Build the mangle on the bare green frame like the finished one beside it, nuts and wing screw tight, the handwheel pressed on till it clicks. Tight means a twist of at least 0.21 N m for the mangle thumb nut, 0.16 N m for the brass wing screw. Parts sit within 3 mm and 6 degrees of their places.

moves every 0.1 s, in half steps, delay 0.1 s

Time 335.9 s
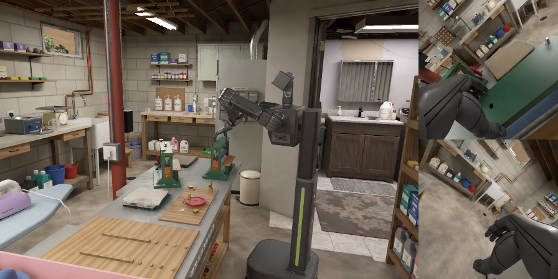C512 R575593887487598515425480563044t512511605i518567605m504567605r489568602l477570592e665561833 L522612761498600503597502475062t513498605i517424605m503423605r489423602l477428592e528529691

L500460496
L500444496
L502436496e512468485
L502446496e511472491
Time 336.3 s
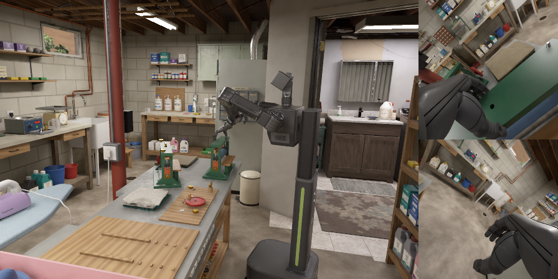C512 R574593887487598515425480563044t512511605i518567605m504567605r489568602l477570592e666561833 L522608761499600503597502474062t513498605i517424605m503423605r489423602l477428592e528527689

Le508482497
hold
L500488496t502461486i500520496m501519497r500505500
L500502498t500482491i500516496m501517497r500505500
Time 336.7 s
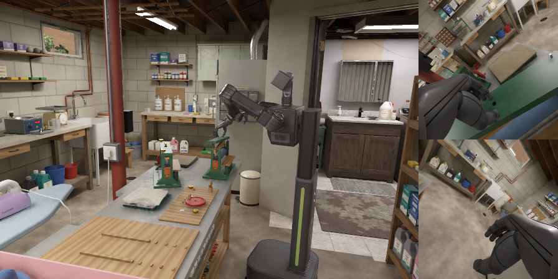C512 R574593887487598515425480563044t512511605i518567605m504567605r489568602l477570592e666561833 L523601761499600503597502475016t517466600i517443604m503432605r489427602l477428592e529523687

Lt496517508i501495502m500500501r500502500
Lt496517510i500498503m500499502r500505500l500503499
Lt497513507i500499502m500502502r500505500
L502498496t499502502i500503501m500504501r500505500l500503500
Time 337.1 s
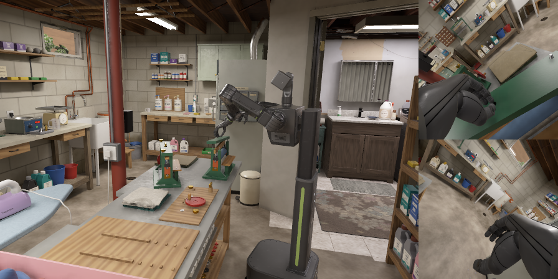C512 R574593887487598515425480563044t512511605i518567605m504567605r489568602l477570592e666561833 L522602761499600503597502475012t514467603i518446605m504439605r489431602l477429592e529523688

Lt500505501i500497500m500503500r500510500l500510500
Lt500513500i500491500m500495500r500503500l500505500
Lt500518500i500485500m500489500r500495500l500496500
Lt500520500i500483500m500484500r500487500l500487500
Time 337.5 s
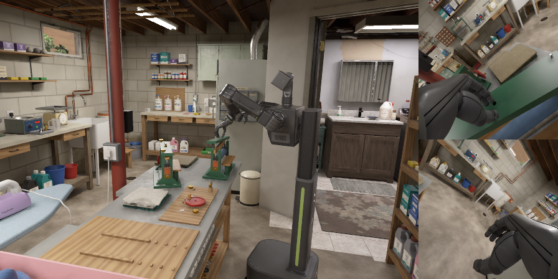C512 R574593887487598515425480563044t512511605i518567605m504567605r489568602l477570592e666561833 L522601761499600503597502475019t513475605i517444606m504443605r489440602l477438592e529523688

Lt500519500i500482500m500482500r500485500l501487499
Lt500519500i500483500m500482500r500483500l501488497
Ll500491496
Lr500493499
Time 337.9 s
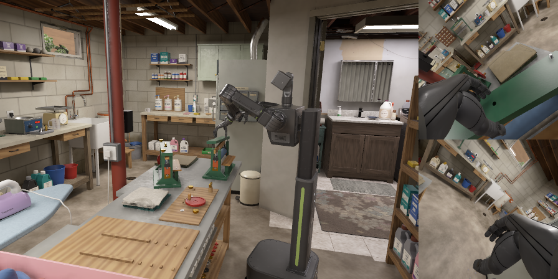C512 R574593887487598515425480563044t512511605i518567605m504567605r489568602l477570592e666561833 L522601761499600503597502475065t513499605i518422606m504422606r489423603l477422591e529523688

hold
hold
L497498510492504495500t500503499i500496499m500497499r500496500l499494497
L493498523487510493500t500504499i500495499m500495500r500495500
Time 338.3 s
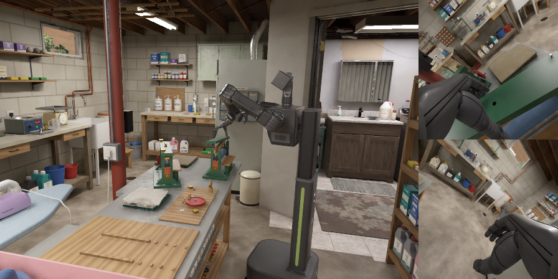C512 R574593887487598515425480563044t512511605i518567605m504567605r489568602l477570592e666561833 L522601761499600503597502475077t513506605i518416606m504416606r489416602l477419589e529523688

L490500533479514490500t500504499m500496500l499494497
L490504535479516488500r500498500
L493516525483512490500
L499530510
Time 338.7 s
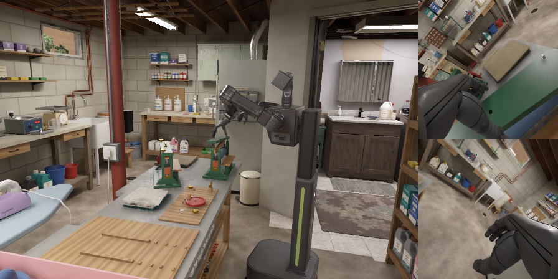C512 R574593887487598515425480563044t512511605i518567605m504567605r489568602l477570592e666561833 L521602766505600492595493468081t513510603i518413605m504411606r489411602l476412586e530525692

L502536500
L503534494
L503522494
hold
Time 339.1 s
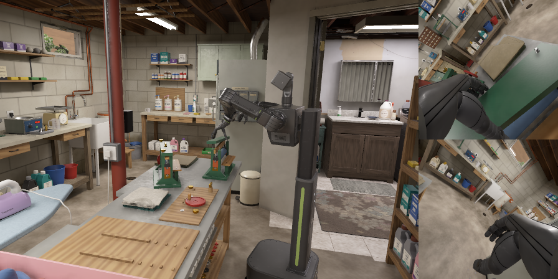C512 R574593887487598515425480563044t512511605i518567605m504567605r489568602l477570592e666561833 L521607767506599489594490467081t513510603i518413605m504411606r489411602l476412586e529529695

hold
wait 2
Lt500498501i500502501m500502500r500503500l500502501
Lt500496501i500505500m500504499r500505500l500503502
Lt500495501i500504500m500504500r500505500
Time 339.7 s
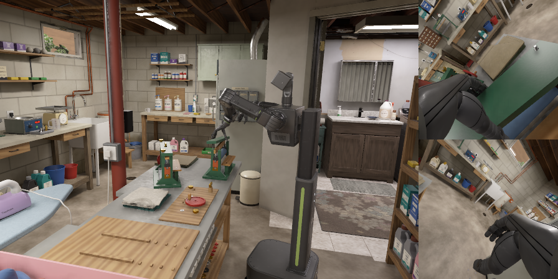C512 R574593887487598515425480563044t512511605i518567605m504567605r489568602l477570592e666561833 L521608767506599489594491467081t513510604i518413605m504411606r489411602l476413586e529530695

Lt500496501i500504500m500505500r500505500
Li500505500m500505500r500506500l500503502
Li500505500m500505500r500505500l500504502
Lt500498500i500504500m500505500r500505500
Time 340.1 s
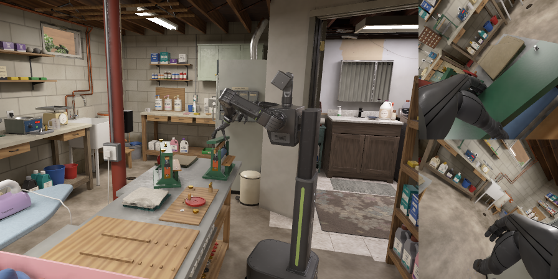C512 R574593887487598515425480563044t512511605i518567605m504567605r489568602l477570592e666561833 L521608767506599489594491467073t513505605i517420605m504418605r489418602l476416588e529530695

Lt500498499i500499500m500505500r500506500l500503501
Lt500498499m500505500l500503501
Lt500497499m499500500r500500501
Lt500495500m500499500r500499500l500505502
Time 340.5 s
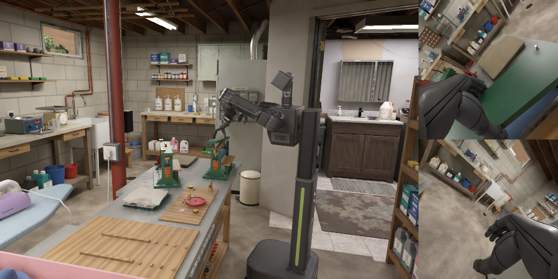C512 R574593887487598515425480563044t512511605i518567605m504567605r489568602l477570592e666561833 L521608767506599489594490467068t513502605i517420605m504423605r489423602l477420590e529530695

Lt500498500i500501500m500501500r500501500l500505502
Lt500482501i500510501m500506500
Lt502464496i500519500m500511499r500505500l500503501
Lt503453490i500524499m500514498r500507500l501503501
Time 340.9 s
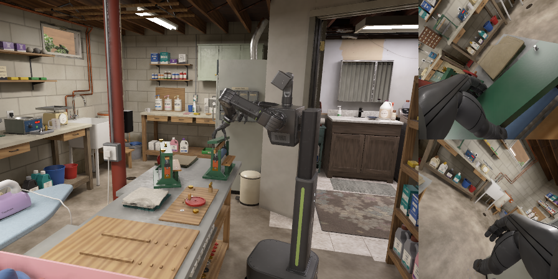C512 R574593887487598515425480563044t512511605i518567605m504567605r489568602l477570592e666561833 L521608767506599489594491467065t513500604i517422606m503423605r489423602l476424591e529530695

L500496496502500504500
L500494496505500507500t503453489i499524498m500515498r501507500
L500494496507500511500e508488503
L500492496507500511500l500502501
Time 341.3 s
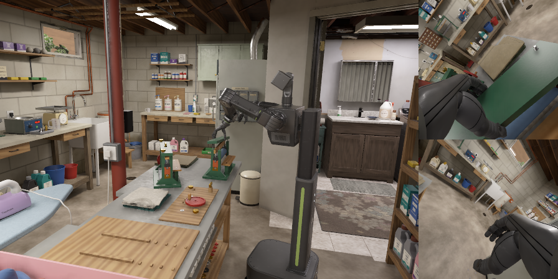C512 R574593887487598515425480563044t512511605i518567605m504567605r489568602l477570592e666561833 L521608767505599489594492466062t513498605i518423606m503423605r489423602l477425592e529529695

L500492496507500511500
L502490496505500509500
L500490496506500505500
L500488496
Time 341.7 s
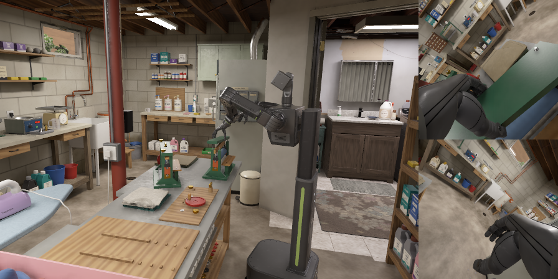C512 R574593887487598515425480563044t512511605i518567605m504567605r489568602l477570592e666561833 L521608767499600493594499465062t513498605i517424606m503423605r490423602l477425592e530527695

L500488496504498500500
L500488496504498498500
hold
hold
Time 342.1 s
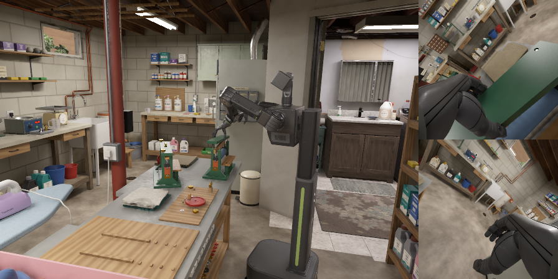C512 R574593887487598515425480563044t512511605i518567605m504567605r489568602l477570592e666561833 L521607767498600495594500465062t513498605i517424606m503424605r490423602l477425592e530527694

hold
hold
L500494498502498500500
L500492496504498500500
L500490496
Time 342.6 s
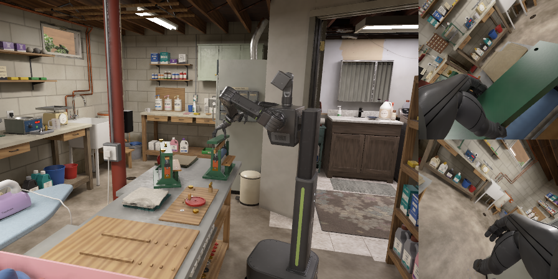C512 R574593887487598515425480563044t512511605i518567605m504567605r489568602l477570592e666561833 L521606767499600496594500466062t513498605i517424606m503424605r490423602l477425592e530527694

L500488496506500499500
L500486496
L500484496506500499500
L500482496
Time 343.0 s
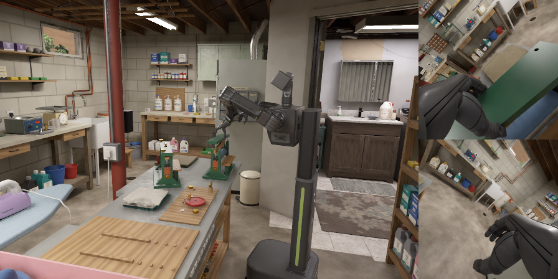C512 R574593887487598515425480563044t512511605i518567605m504567605r489568602l477570592e666561833 L521605767499600498594500465062t513498605i517424606m503424605r490423602l477425592e529526692

L502480496
L502478496502498500500
L502476496
L502476496
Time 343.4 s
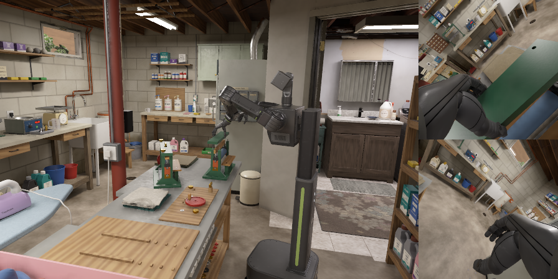C512 R574593887487598515425480563044t512511605i518567605m504567605r489568602l477570592e666561833 L521603767500600500594500466062t514498605i517423606m503424605r489424602l477426592e529525691

Lt501454488i500524498m501515498r500507500l499499500
hold
Ll501500500
hold
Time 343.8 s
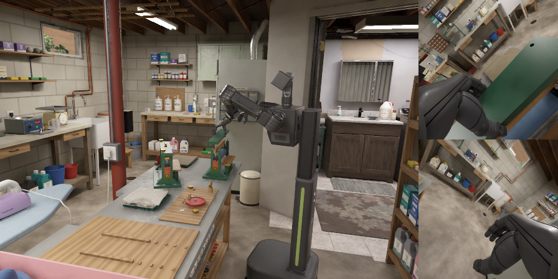C512 R574593887487598515425480563044t512511605i518567605m504567605r489568602l477570592e666561833 L521601767500600501594501466062t514497605i517423606m503423605r489424602l476426592e529525690

hold
L500476496
L495458489498500500500
L480450466e502476462
L463454438496498500500e497476439
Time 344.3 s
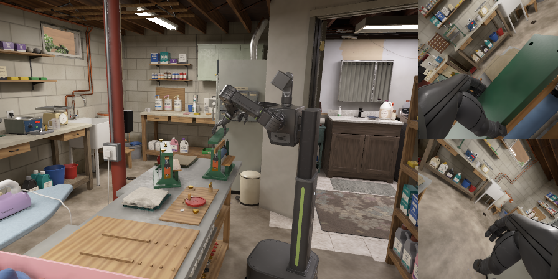C512 R574593887487598515425480563044t512511605i518567605m504567605r489568602l477570592e666561833 L521598767500600501594501466062t514497605i517423606m503423605r489423602l478427592e530524689

L445468410494498501500t500455489l499500500e491484419
L435478394492496501500e488494406
L430486386492496501500e489502400
L430490386492496501500e493506399
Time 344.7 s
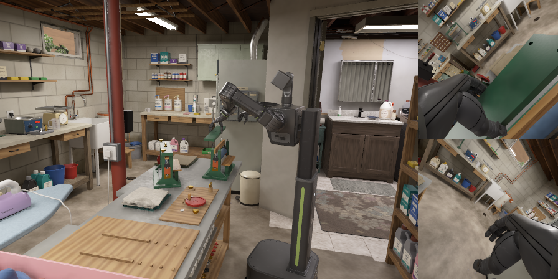C512 R574593887487598515425480563044t512511605i518567605m504567605r489568602l477570592e666561833 L515593757500600499594500467062t514497605i517423606m503423605r489423602l477427592e529520677

L433492390492496501500e496510405
L439492399e499512413
L449492416494498501500t499455489e502512430
L461494433e504510448
